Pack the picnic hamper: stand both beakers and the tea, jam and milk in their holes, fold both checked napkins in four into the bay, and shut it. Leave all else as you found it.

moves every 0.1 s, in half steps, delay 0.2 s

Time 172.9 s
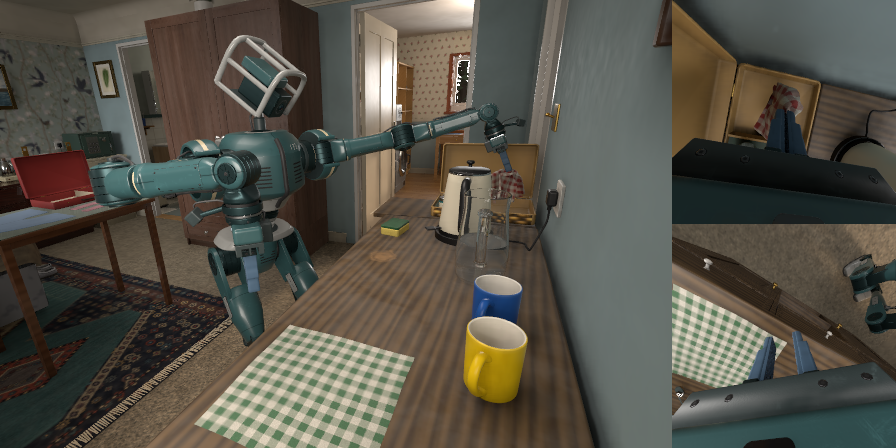C518 R460579396500600499467501594025e389532423 L653559561537591484459501409002e561529584

hold
hold
hold
hold
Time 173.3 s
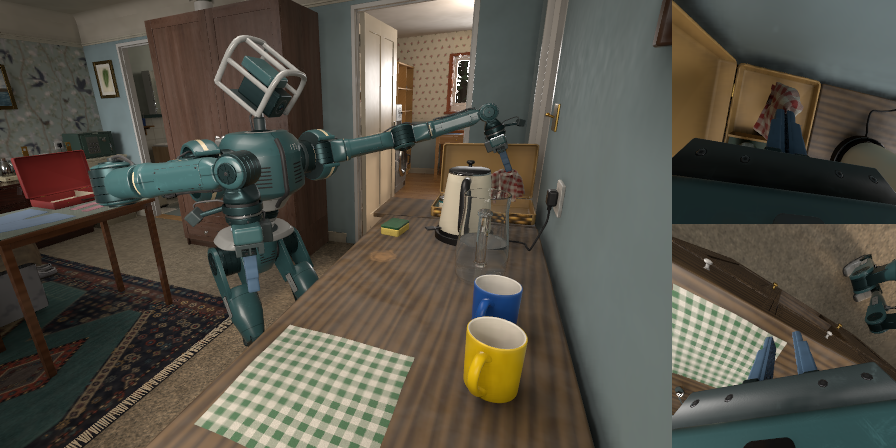C518 R460579396500600499467501594025e389532423 L653559561537591484459501409002e561529584

L498500498 B500501500
L498500494 B499503500
L495500490 B498505500
L493500486 B496507500
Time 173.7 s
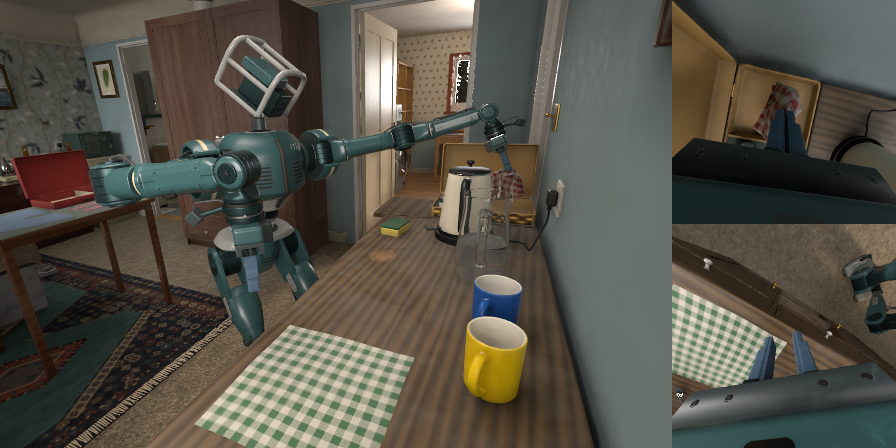C518 R460579396500600500467500594025e390532423 L653559561538591484459501409002e561529585

L491500483 B496509500
L490500479e499498508 B495511500
L490502477 B495512500
L488500475 B494513500
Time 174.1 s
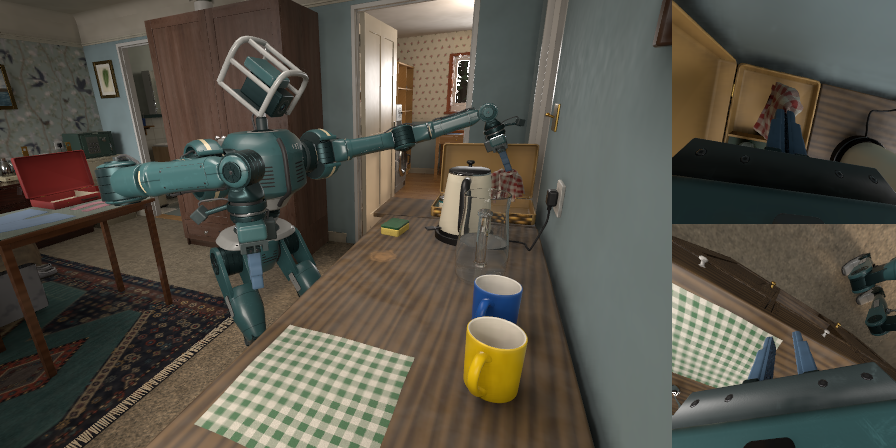C518 R461579400500600500467500594025e391532427 L653559561538591484459501409002e563530590

L486500473 B494514499
L486500471 B494515499
L486500471 B494515500
L486500471 B494515500
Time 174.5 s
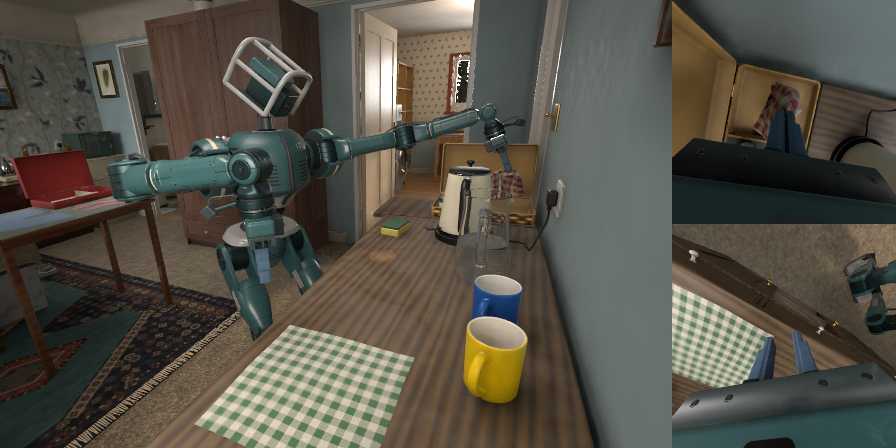C518 R464579406500600499467501594025e394532432 L653559561538591484459501409002e565530597

L486500473 B493514500
L486500473 B494514500
L488500475 B494513500
L490500477 B495512500
